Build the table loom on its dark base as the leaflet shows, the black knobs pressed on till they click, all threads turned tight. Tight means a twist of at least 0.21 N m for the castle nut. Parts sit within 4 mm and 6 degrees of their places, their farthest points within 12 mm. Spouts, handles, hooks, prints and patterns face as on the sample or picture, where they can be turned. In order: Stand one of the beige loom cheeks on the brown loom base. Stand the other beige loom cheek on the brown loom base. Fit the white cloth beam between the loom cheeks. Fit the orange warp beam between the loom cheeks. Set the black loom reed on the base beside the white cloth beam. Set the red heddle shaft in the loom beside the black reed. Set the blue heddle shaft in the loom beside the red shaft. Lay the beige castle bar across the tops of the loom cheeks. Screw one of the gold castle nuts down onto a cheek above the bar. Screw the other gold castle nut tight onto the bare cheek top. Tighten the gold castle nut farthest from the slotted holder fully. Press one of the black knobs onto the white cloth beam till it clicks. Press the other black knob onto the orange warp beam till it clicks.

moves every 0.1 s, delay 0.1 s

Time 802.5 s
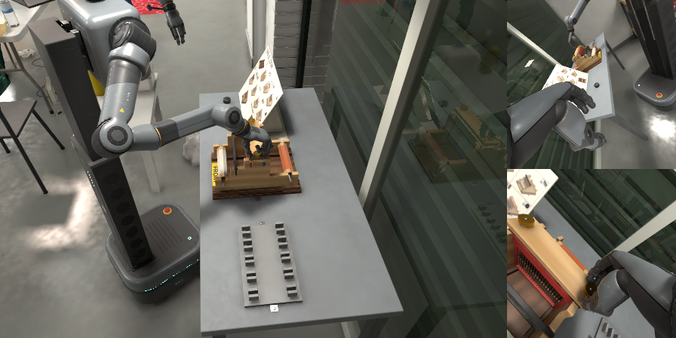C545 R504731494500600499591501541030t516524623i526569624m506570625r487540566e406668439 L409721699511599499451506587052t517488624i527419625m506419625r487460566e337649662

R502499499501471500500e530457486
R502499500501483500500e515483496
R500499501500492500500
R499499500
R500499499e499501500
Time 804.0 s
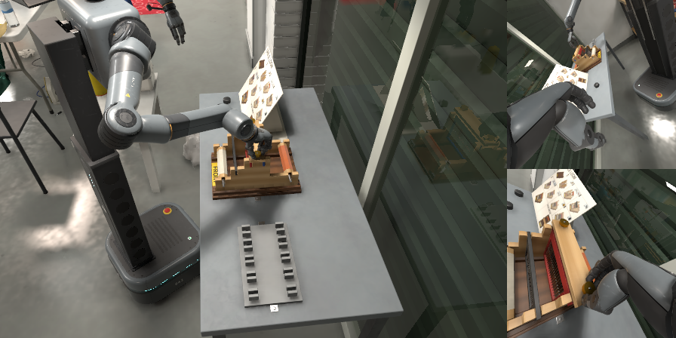C545 R505730493500600500569500573022t517527623i525568625m506564624r487540567e417652431 L409721699511599499451506587052t517488624i527419625m506419625r487460566e337649662

R500500500500521500500t507548471i498473489m500478487
R500500500500532500500t508546472m500480489r500500497
R500500501500540499500t508545474i498473489m500479489r500500497
R501500501500544499500t509544475r500500497
R501500501500545500500t509542476r500500497
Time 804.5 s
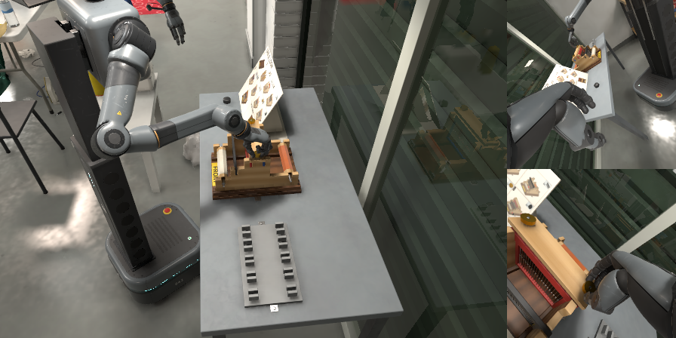C545 R505731493500600500594500535016t515532622i525566624m506562623r487540562e404672442 L409721699511599499451506587052t517488624i527419625m506419625r487460566e337649662

R501500501500545500500t509538481i498478492m500483492r500500497
R502500500500545500500t509532486i498482494m500486494
R502500500500545501500t508528488i499484495m500488495r500501498e514534546
R502500500499543501500t508525491i499486496m500490496e523526537
R502501501499536500500t507522493i499488497m500491497r500501499e524517525
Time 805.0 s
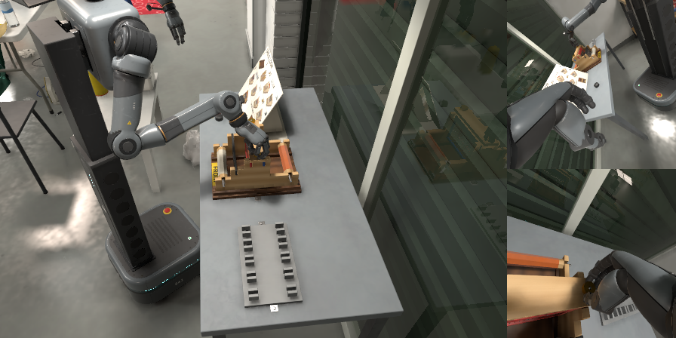C545 R505731494500600501584501445017t515531623i525566624m506562623r487541558e401696468 L408721699511599499451506587052t517488624i527419625m506419625r487460566e337649662

R502500500499527500500t507520493m500492497r500501499e520511517
R501500500500515501500t507520494i499490497m500493497r500501499
Rt508519494i499491497r500501499
R501501500500501500500t508522493i499489497m500492497
Rt509525491i499488496m500490496
